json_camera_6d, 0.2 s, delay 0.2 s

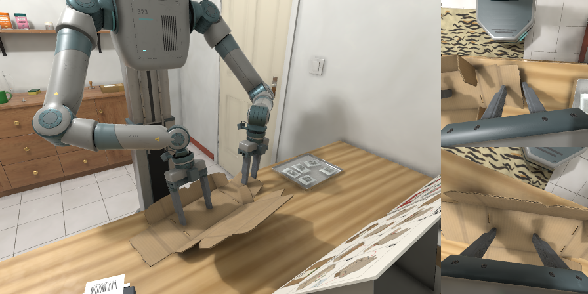R -79 216 793, 19 95 23, 72 -30 63, 99. L 114 126 956, -9 92 38, 71 -21 67, 45. Base. Camera 567, 2 -89 -45
{"right": {"position": [-0.079, 0.216, 0.793], "rotation": [-0.672, -0.043, 0.739, 0.715, -0.298, 0.632], "gripper": 0.099}, "left": {"position": [0.114, 0.126, 0.956], "rotation": [-0.702, -0.327, 0.632, 0.707, -0.213, 0.675], "gripper": 0.045}, "base": [0.000, 0.000, 0.000]}

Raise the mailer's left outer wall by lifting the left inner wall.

{"right": {"position": [-0.081, 0.228, 0.797], "rotation": [-0.672, -0.043, 0.739, 0.716, -0.293, 0.634], "gripper": 0.099}, "left": {"position": [0.097, 0.117, 0.931], "rotation": [-0.703, -0.268, 0.659, 0.711, -0.234, 0.663], "gripper": 0.045}, "base": [0.000, 0.000, 0.000]}
